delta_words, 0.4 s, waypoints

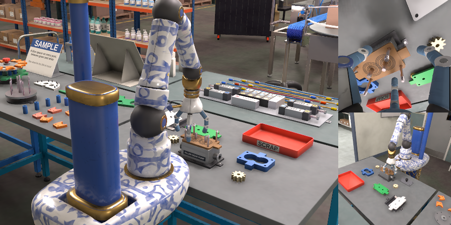R 89 684 1559, 0 100 -1, 14 1 99, 105, tips 0 -61 147, 52 30 147, -52 30 146. Base. Camera 784, 0 36 93, 100 -1 0

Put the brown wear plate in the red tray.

R right 1 down 18 near 2 ccw 1 open 1t500501500i500500500m500500500 B500500500
